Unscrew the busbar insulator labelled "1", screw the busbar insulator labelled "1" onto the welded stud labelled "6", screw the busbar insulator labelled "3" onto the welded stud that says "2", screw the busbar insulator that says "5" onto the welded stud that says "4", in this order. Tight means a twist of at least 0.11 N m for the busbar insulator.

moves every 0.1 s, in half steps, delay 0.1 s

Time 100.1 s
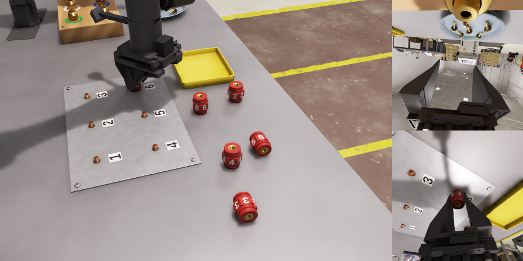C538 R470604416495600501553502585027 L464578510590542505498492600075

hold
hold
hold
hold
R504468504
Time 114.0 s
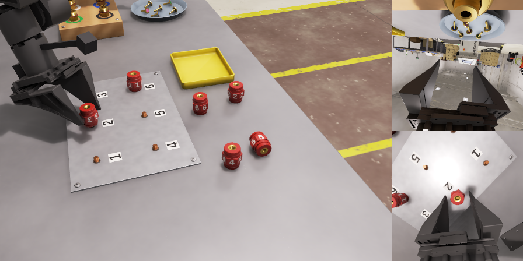C538 R455602385523595479462489408049 L464578510590542505498492600075

R499502510534548537503
R500500508530540530500
R500498508524530522500
R502500504513518512500
hold
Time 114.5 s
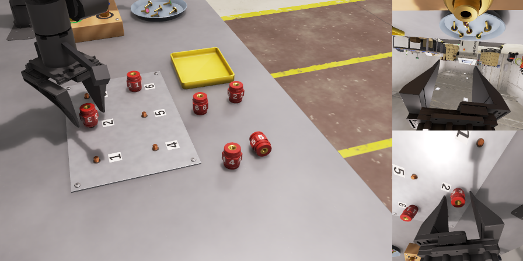C538 R454603387494600499435496424052 L464578510590542505498492600075

R503498503501504501500
hold
hold
hold
R500502500497504500500
R500504500497508500471
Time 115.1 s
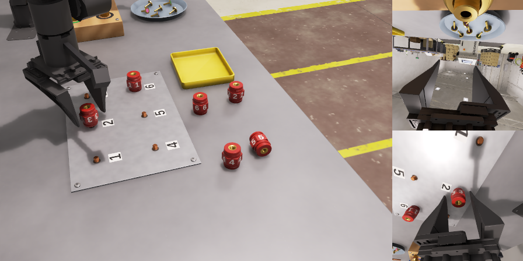C538 R454603387494600500434496425052 L464578510590542505498492600075

R500504500
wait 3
R501500501499502499495
hold
hold
R503500503499536499500
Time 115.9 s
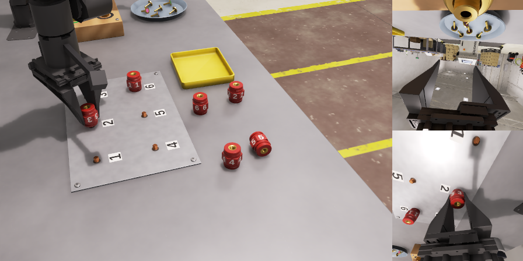C538 R454603387494600499432495427027 L464578510590542505498492600075

R504498504497572497500
R503498503494602497500
R503498503493616499500
R503498506494622500500
R503498506494622500500
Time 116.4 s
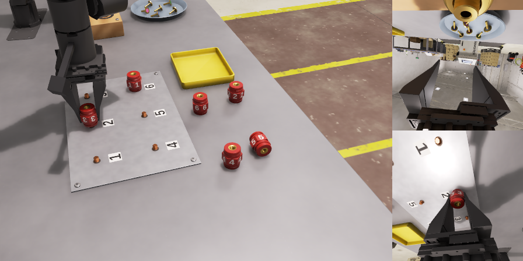C538 R454603386494600499401494491027 L464578510590542505498492600075

R503498506496622499500
R503498506496624499500
R502498507494624500500
R500498506494624500500
R500498506494624500500
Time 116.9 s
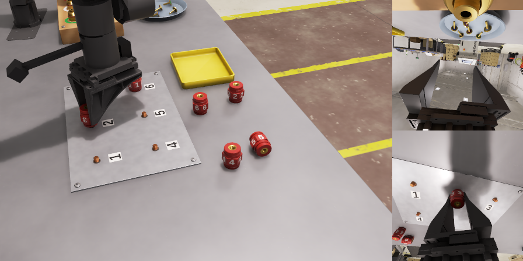C538 R454602387494600500442497581027 L464578510590542505498492600075

R499496504496624499500
R499496504496624499500
R500496506496624499500
R500498506496624499500
R502498504496624499500
